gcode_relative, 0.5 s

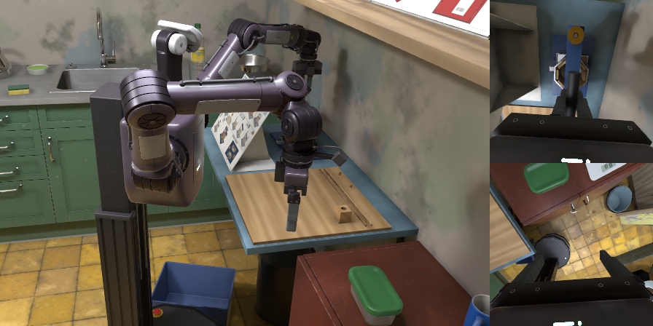R 405 -311 285, 0 0 -100, 0 -100 0, 110. L 447 648 257, 0 0 -100, 94 33 0, 17. Base. Camera 365 -1183 842, -7 89 -46, 99 10 5

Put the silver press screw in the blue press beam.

T2 G91 G1 X-0.4 Y1.0 Z-22.2 A0.2 B-0.1 C0.3 S0.0
